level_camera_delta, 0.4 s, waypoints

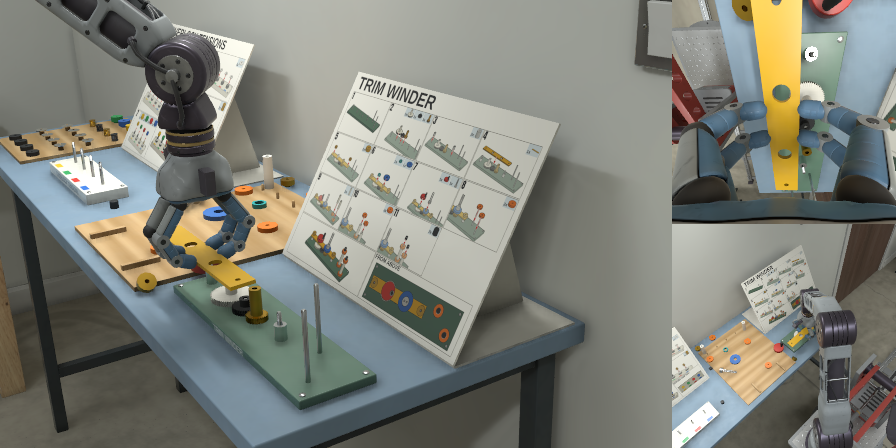R -193 437 1055, -1 100 1, 86 0 52, 29, tips 18 -24 130, 18 21 130, -18 22 130, -18 -23 130. Base. Camera 1335, -2 35 94, 100 4 0

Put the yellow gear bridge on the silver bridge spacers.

R532497457500500499485t500504499i500491497m500490496r500511496 B500500500
